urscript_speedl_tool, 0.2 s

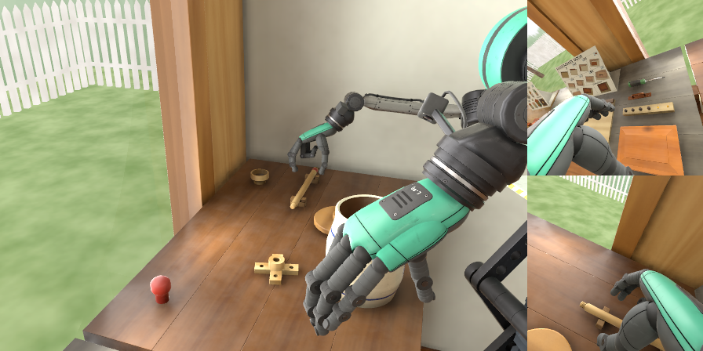R 122 535 1187, -9 94 -33, -96 1 29, 60, tips 15 9 124, 24 84 125, 6 84 125, -10 40 66, -22 39 59. L 107 312 372, 0 100 0, 98 0 18, 96, tips 15 12 123, 21 -106 124, 4 -106 125, -13 -107 122, -28 -104 102. Base. Camera 652, 0 42 91, 100 1 0

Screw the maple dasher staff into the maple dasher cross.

speedl(in_tool([-0.180, 0.047, 0.058, -0.03, 0.13, 0.19]), a=5) # right
rq_move(96) # right
set_thumb([0.000, 0.000, 0.000]) # right
set_index([0.000, 0.000, 0.000]) # right
set_middle([0.000, 0.000, 0.000]) # right
set_ring([0.000, 0.000, 0.000]) # right
set_little([0.000, 0.000, 0.000]) # right
speedl(in_tool([0.000, 0.000, 0.000, 0.00, 0.00, 0.00]), a=5) # left
rq_move(0) # left
set_thumb([0.000, 0.000, 0.000]) # left
set_index([0.000, 0.000, 0.000]) # left
set_middle([0.000, 0.000, 0.000]) # left
set_ring([0.000, 0.000, 0.000]) # left
set_little([0.000, 0.000, 0.000]) # left
set_base([0.000, 0.000, 0.00])
